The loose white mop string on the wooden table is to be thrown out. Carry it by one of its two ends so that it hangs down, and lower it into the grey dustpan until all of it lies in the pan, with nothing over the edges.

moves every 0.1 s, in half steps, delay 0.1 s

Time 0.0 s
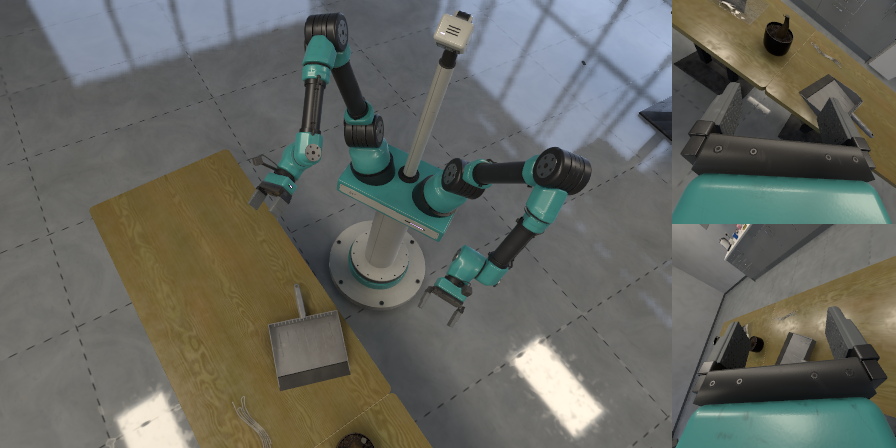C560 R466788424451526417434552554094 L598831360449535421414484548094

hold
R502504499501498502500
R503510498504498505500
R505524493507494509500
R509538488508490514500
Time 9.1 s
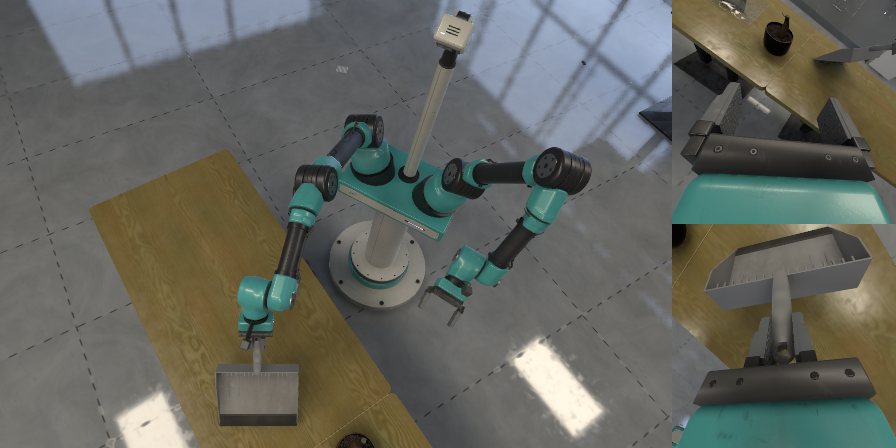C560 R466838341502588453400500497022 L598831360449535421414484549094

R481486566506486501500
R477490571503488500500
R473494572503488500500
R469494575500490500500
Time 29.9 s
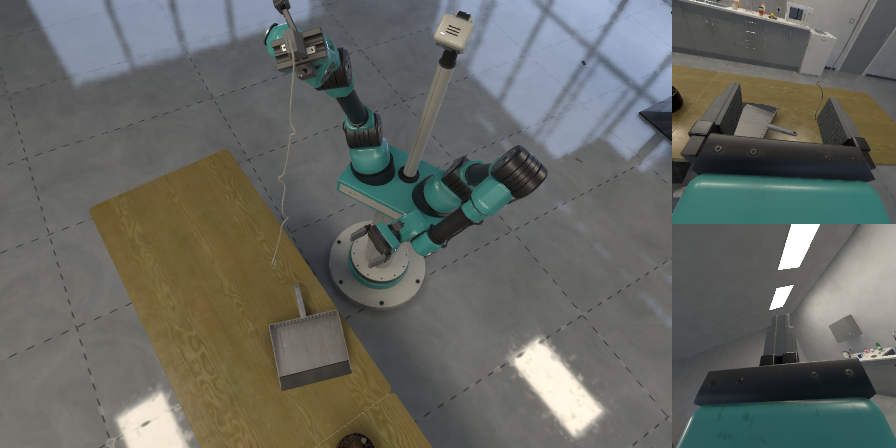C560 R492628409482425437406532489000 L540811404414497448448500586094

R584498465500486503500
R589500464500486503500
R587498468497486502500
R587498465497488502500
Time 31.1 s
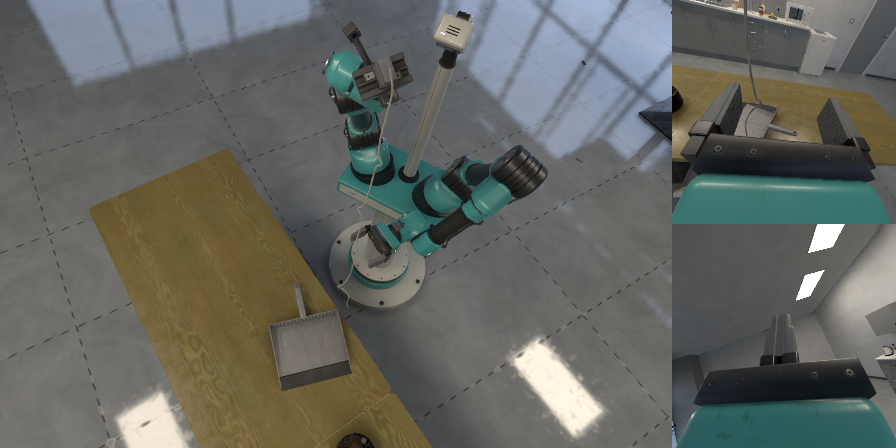C560 R530627395497421438409528469000 L540811404414497448448500586094

hold
hold
hold
hold
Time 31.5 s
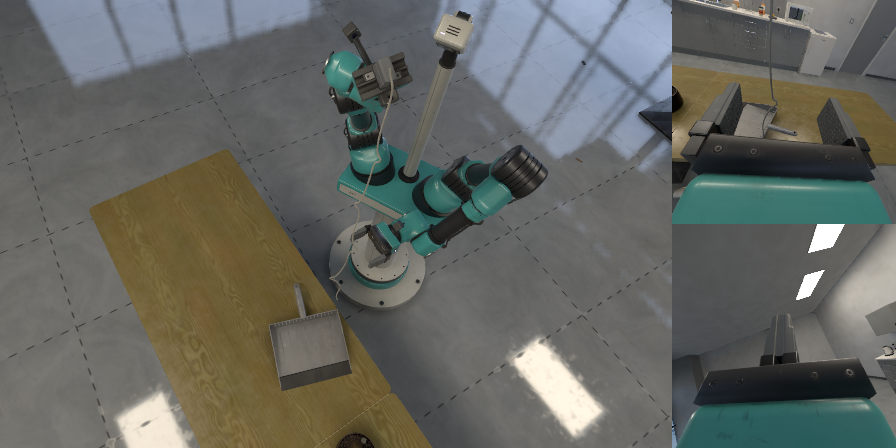C560 R530627395497422438409528469000 L540811404414497448448500586094

hold
hold
hold
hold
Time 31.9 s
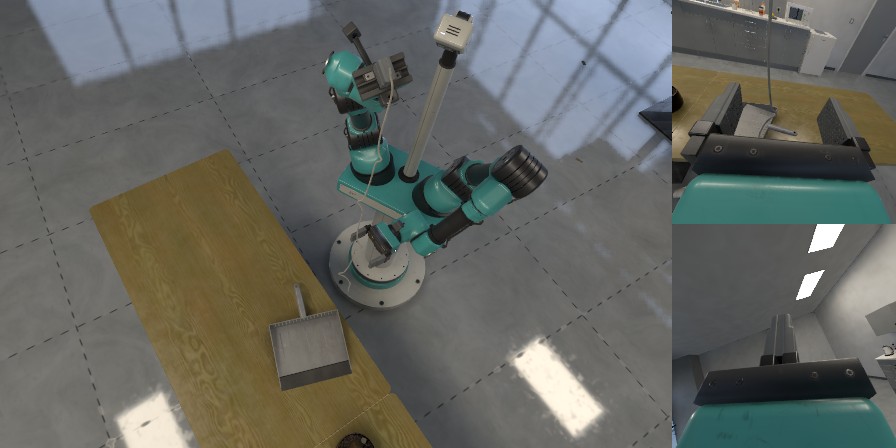C560 R530627395497422438409528469000 L540811404414497448448500586094

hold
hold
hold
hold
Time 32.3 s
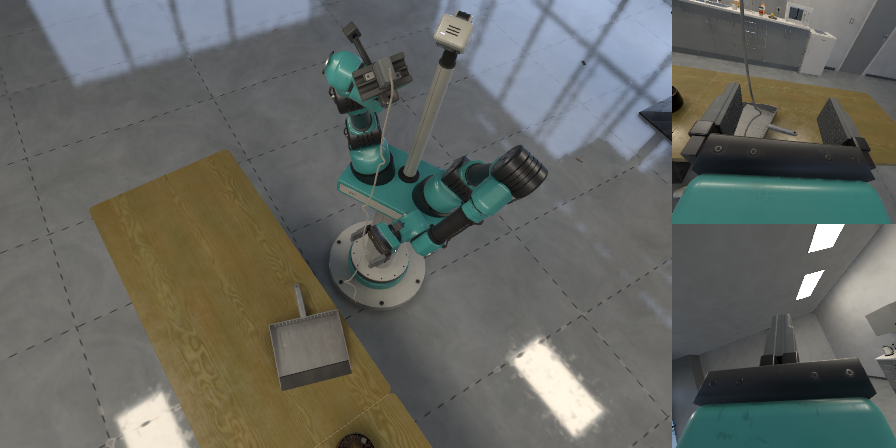C560 R530627395497422438409528469000 L540811404414497448448500586094

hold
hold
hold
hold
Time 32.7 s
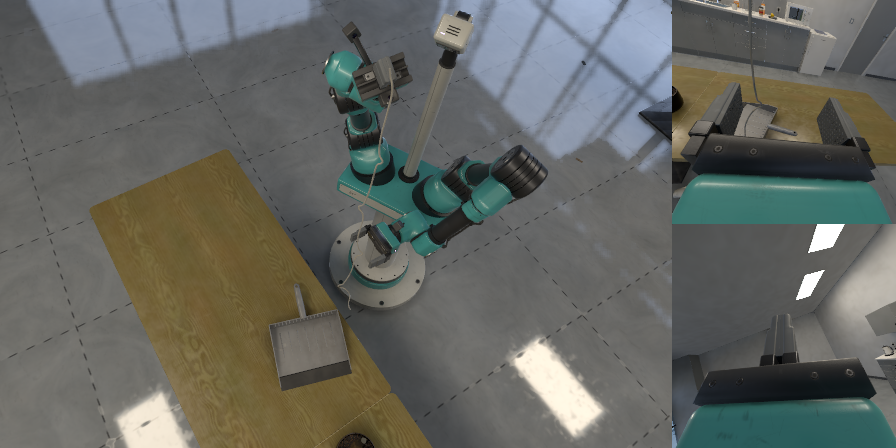C560 R530627395497422438409528469000 L540811404414497448448500586094

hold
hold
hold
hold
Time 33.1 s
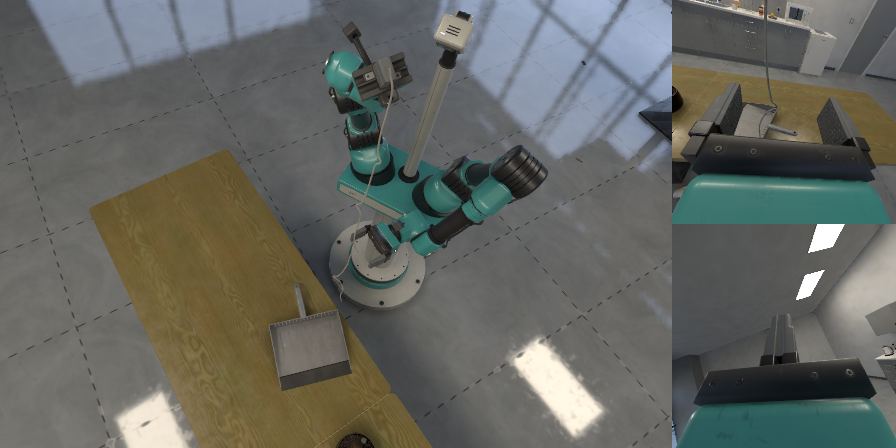C560 R530627395497422438409528469000 L540811404414497448448500586094

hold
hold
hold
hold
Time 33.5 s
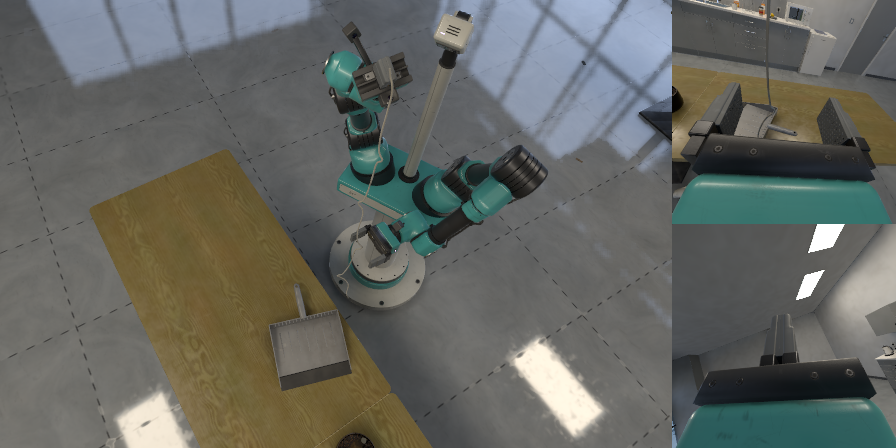C560 R530627395497422438409528469000 L540811404414497448448500586094

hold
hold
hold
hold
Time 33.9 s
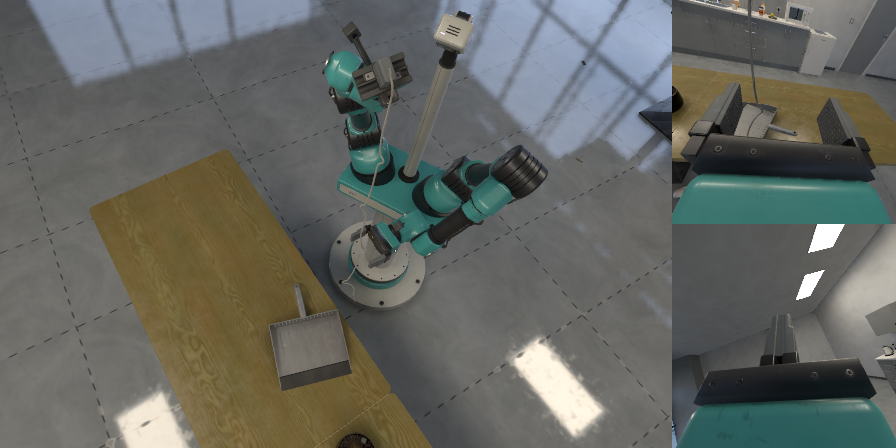C560 R530627395497422438409528469000 L540811404414497448448500586094

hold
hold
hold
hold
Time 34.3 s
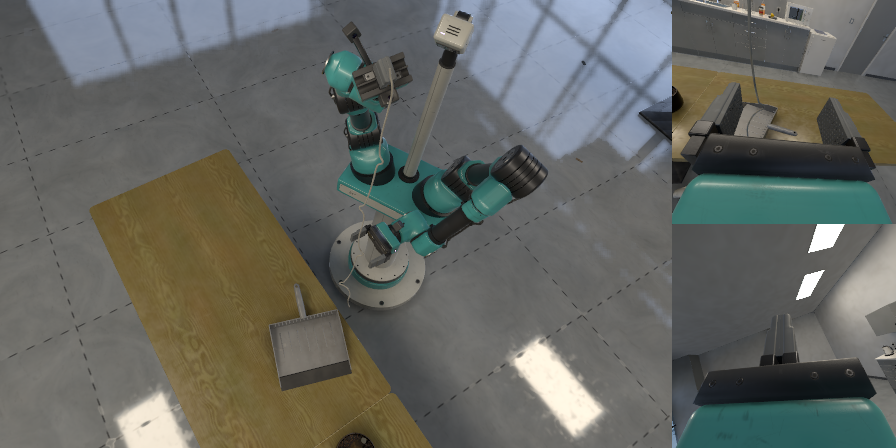C560 R530627395497422438409528469000 L540811404414497448448500586094

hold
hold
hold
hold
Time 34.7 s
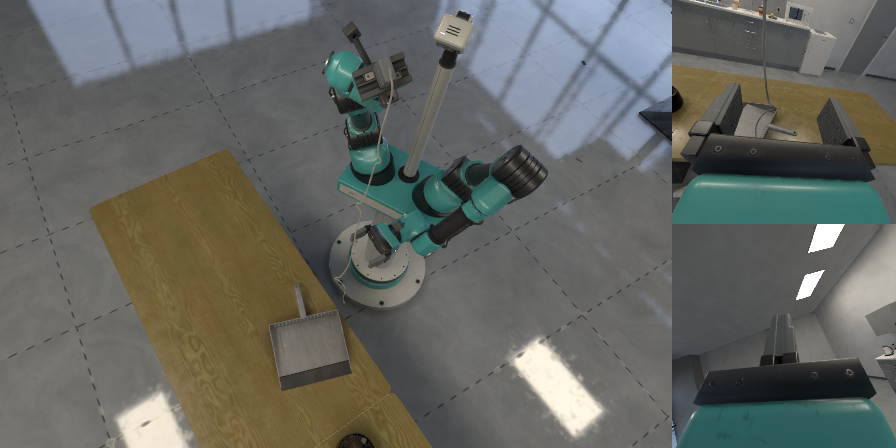C560 R530627395497422438409528469000 L540811404414497448448500586094

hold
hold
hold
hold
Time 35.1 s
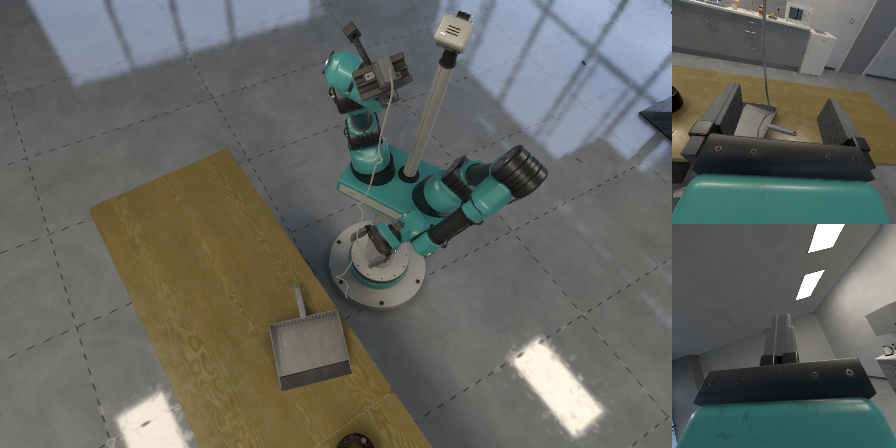C560 R530627395497422438409528469000 L540811404414497448448500586094

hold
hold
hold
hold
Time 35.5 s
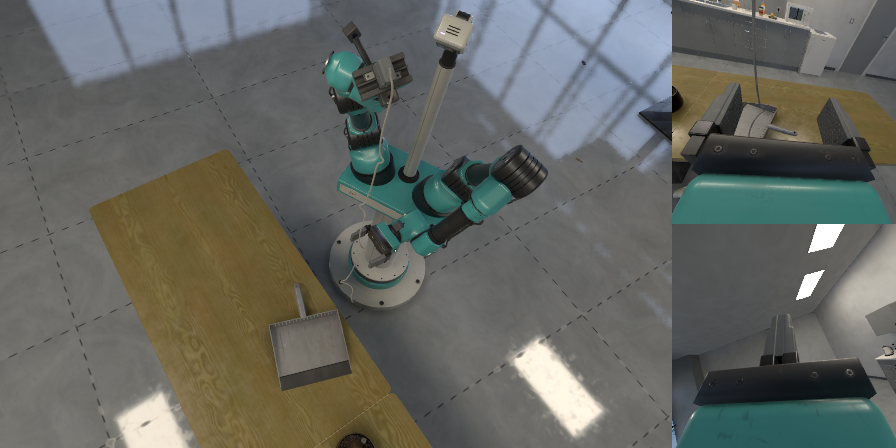C560 R530627395497422438409528469000 L540811404414497448448500586094

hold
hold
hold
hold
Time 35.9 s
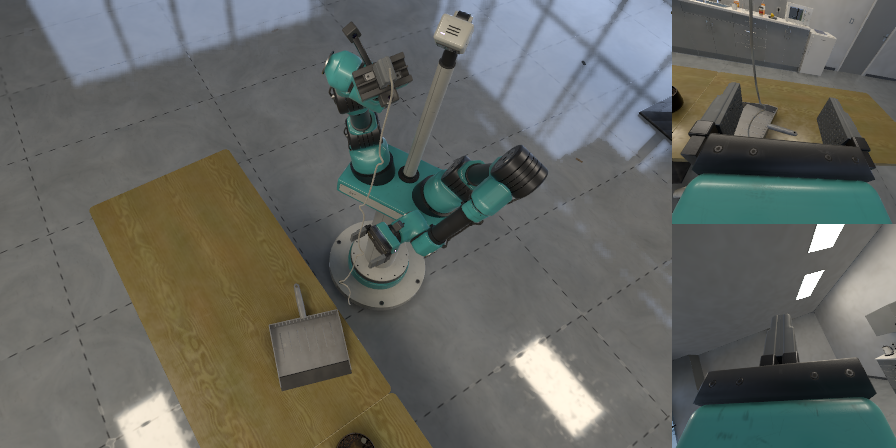C560 R530627395497422438409528469000 L540811404414497448448500586094

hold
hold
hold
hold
